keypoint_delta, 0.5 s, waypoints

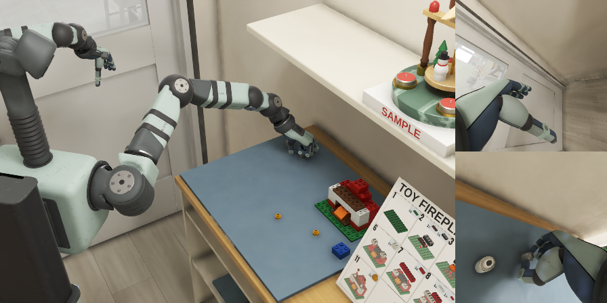R 172 1043 1334, 0 100 0, 96 0 -28, 10, tips 14 23 91, 15 55 92, 5 36 63, -8 34 56. L -418 829 1498, 0 100 0, -28 0 -96, 81, tips 13 10 103, 18 -89 104, 3 -89 105, -11 -90 102. Base. Camera 1063, -3 61 80, 100 5 0

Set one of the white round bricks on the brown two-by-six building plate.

R500500500505500498495500502t500504500i500495500m500501500r500500500 L500500500500500500500500500 B500500500
